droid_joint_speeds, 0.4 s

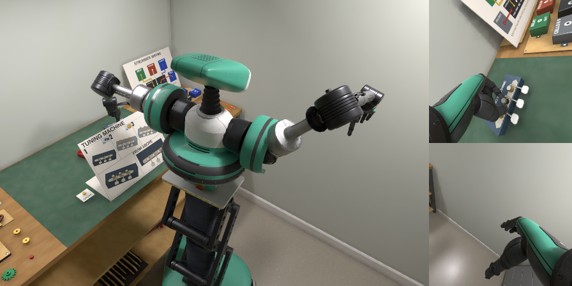R joints 16 146 -28 112 -29 35 164, 390 -450 418, 0 0 -100, 100 0 0, 96, tips 15 -12 123, 21 106 124, 4 106 125, -13 107 122, -28 104 102. L joints 37 99 -91 70 125 -8 -1, 241 762 59, -1 0 -100, -72 -69 1, 6, tips 15 -32 124, 16 -62 125, 7 -45 64, -10 -42 57, -22 -42 52. Torso joints 401. Base. Camera -763 -430 1092, 69 37 -62, 50 -86 5

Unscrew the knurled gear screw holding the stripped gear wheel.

[0.00, 0.00, 0.00, 0.00, 0.00, 0.00, 0.00, 0.00, 0.000, 0.000, 0.000, 0.000, 0.000, 0.000, 0.000, 0.000, 0.000, 0.000, 0.000, 0.000, 0.000, 0.000, 0.000, 0.88, -0.01, -0.73, -0.15, 0.90, -0.20, -1.32, 0.94, 0.000, 0.000, 0.000, 0.000, 0.000, 0.000, 0.000, 0.000, 0.000, 0.000, 0.000, 0.000, 0.000, 0.000, 0.000, 0.000, 0.000, 0.000, 0.000]
